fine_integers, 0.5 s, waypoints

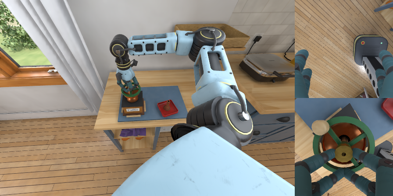R 458 -271 986, 0 0 -100, -97 -22 0, 22, tips 18 -19 129, 19 19 130, -19 5 126, -19 -5 126. L 328 373 1045, 0 0 -100, 0 -100 0, 112, tips 19 66 131, 19 -66 131, -19 -66 131, -19 66 131. Base. Head -46 50. Camera 107 -55 1378, 45 -46 -76, -72 -70 0
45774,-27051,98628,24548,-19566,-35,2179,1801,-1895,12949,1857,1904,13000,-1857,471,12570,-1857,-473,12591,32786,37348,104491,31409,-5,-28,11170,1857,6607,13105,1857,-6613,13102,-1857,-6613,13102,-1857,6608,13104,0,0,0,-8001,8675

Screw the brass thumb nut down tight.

46614,-27063,98675,19492,-24640,33,685,1832,1150,11378,1857,-2483,9997,-1857,-2478,10286,-1857,2492,10300,32772,37373,104487,31410,-5,-10,11170,1857,6607,13106,1857,-6613,13102,-1857,-6613,13102,-1857,6608,13104,-8,4,0,-7996,8675
